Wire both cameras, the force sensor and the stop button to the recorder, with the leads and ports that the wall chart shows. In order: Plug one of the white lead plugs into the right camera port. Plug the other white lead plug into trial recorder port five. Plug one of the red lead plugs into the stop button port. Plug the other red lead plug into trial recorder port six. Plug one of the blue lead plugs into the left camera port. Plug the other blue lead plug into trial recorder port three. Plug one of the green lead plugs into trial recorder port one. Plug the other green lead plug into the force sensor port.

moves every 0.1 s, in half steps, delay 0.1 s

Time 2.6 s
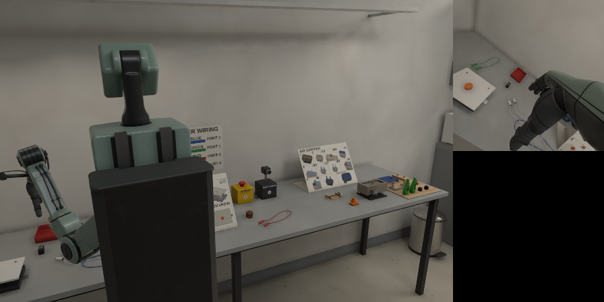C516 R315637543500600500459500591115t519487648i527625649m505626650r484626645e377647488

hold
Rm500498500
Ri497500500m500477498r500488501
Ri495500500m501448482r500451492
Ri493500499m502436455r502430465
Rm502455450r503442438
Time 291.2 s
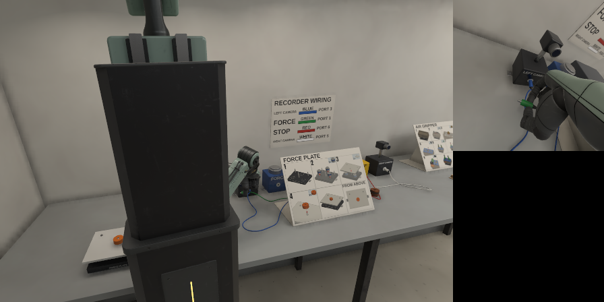C520 R520644494493599491533510594001t522541628i525568630m508554576r486551567e463630421

R535478517485532495500
R535482520485532495500
R538486523485532495500t502507497i501493497
R539490526485532495500t502508497i501492497
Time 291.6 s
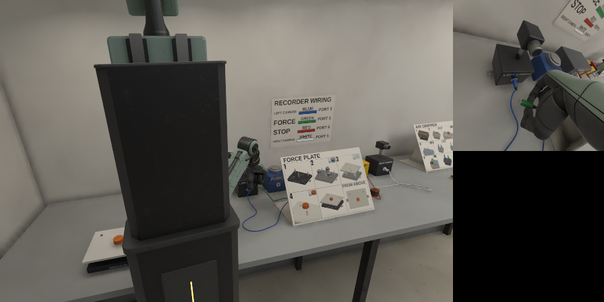C520 R528640498492598482556519581001t522541628i525568630m508554576r486551567e470628430

R540494527484532494500t502507497i501493497
R542496528484532494500t501508497i501492496
R542498528485532495500i501491495
R543502530487532497500
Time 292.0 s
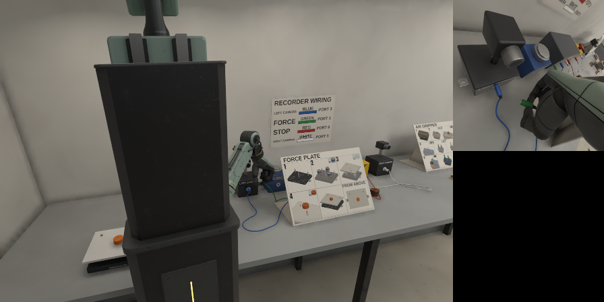C520 R537639504489596473575526561001t522541628i524568631m508554576r486551567e478625441

R547504528490534496500t502508496
R551508523494534498500
R551514521500534497500
R552520519507532495500
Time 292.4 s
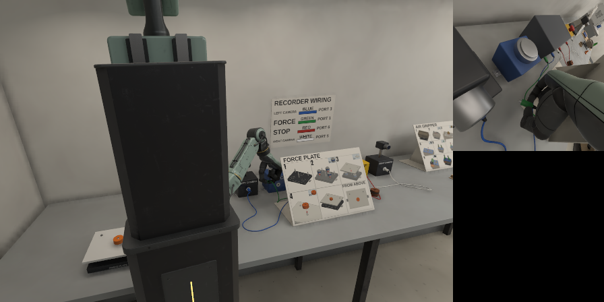C520 R548640509483594470588528538001t522541628i524568630m508554576r486551567e485619452

R554524517512528492500
R551530518520524489500
R544534520526520485500
R537536519530514484500
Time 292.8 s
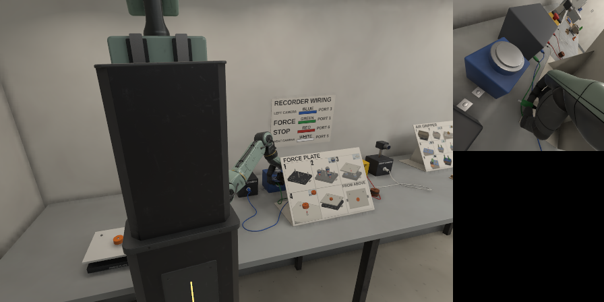C520 R560647515484598487596518520001t522541628i524568630m508554576r486551567e488618452

R531532516530508484500
R524530513529506485500
R518524510523504488500
R510516506516502490500
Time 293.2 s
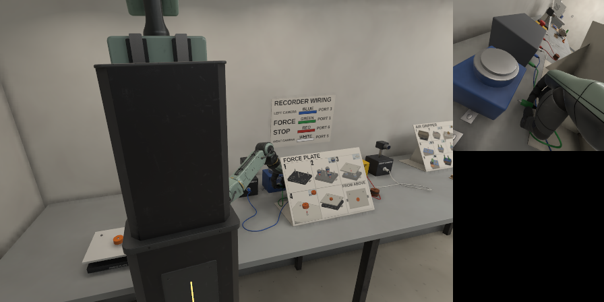C520 R566653518493600505598506517001t522541628i524568630m508554576r486551567e486620447

R505510504510500495500
hold
hold
R500500500501500498500
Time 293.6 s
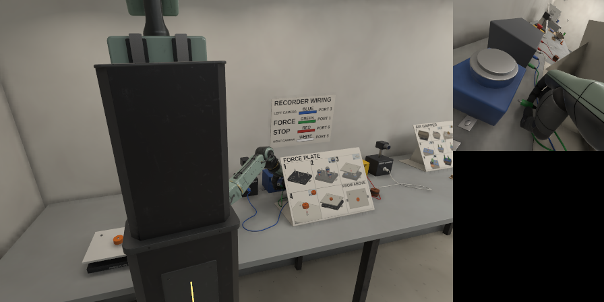C520 R567654519496599510599503517001t522541628i524568630m508554576r486551567e484622444

hold
hold
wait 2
R499500502502502501500
R498502506502504501500
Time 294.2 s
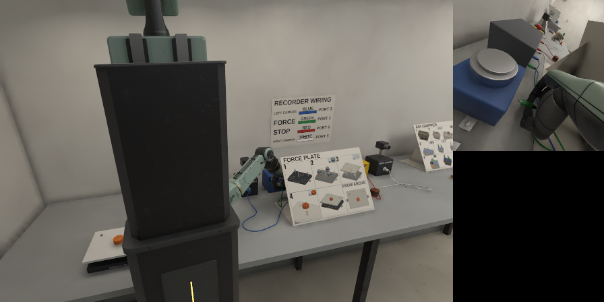C520 R567654520496599511599502517001t522541628i524568630m508554576r486551567e483622444

R495504509503506500500
R496504510503506500500
R496504507502506501500
R498502506502506501500
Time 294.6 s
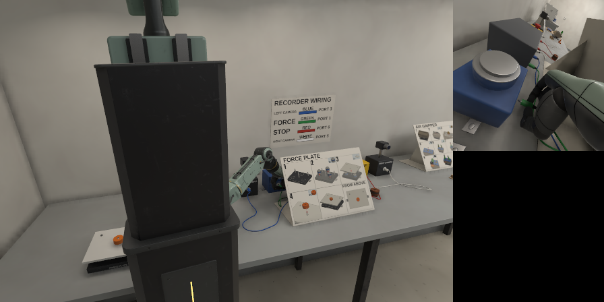C520 R567655521496599513599502513001t522541628i524568630m508554576r486551567e483622445

R499500504
hold
hold
hold
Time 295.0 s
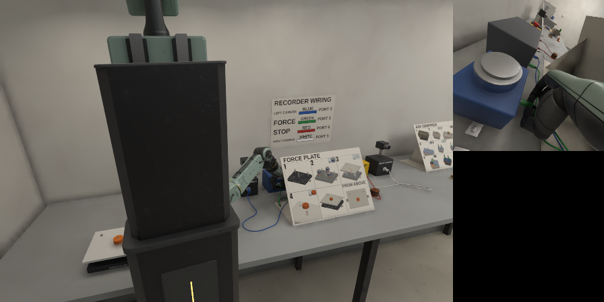C520 R566655522496599514599503510001t522541628i524568630m508554576r486551567e483622445

R499498502
R498498506
R496500510
R498500511
hold
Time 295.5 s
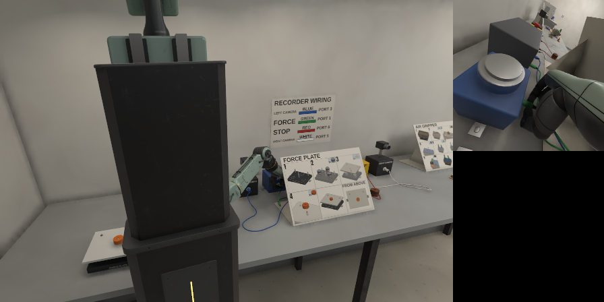C520 R566655524496599514599503510001t522541628i524568630m508554576r486551567e483622446

hold
hold
Rt503513495i503487493m500500501r500500501
R497500503t503516493i504484491
R498500506500502500500i503484490
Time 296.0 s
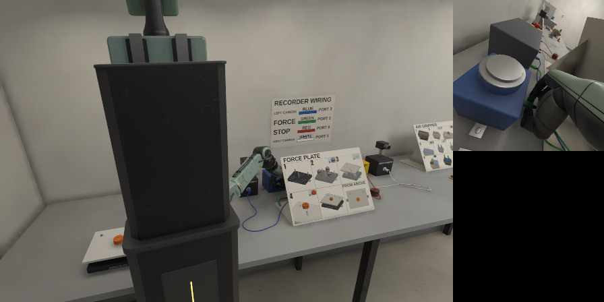C520 R566655524496599514599503510000t522542628i526568630m508554576r486552568e484621447

R496500507500504500500t503516492i503483490m500500499
R495500512500506500500r500500499
R494500513499508502500
R493500518499508502500
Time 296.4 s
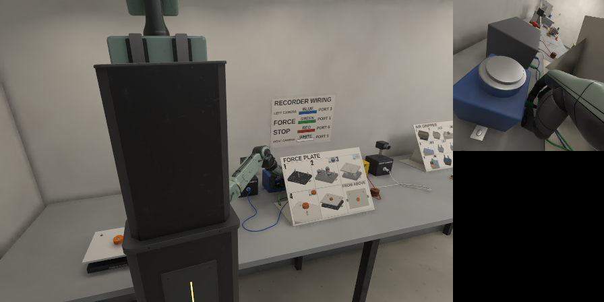C520 R566655525496599514600503505000t521542627i526568630m508554576r486552567e484621448

R490500521500508500500
R487500524500506500500
R488502526499506502500
R488502529499504502500
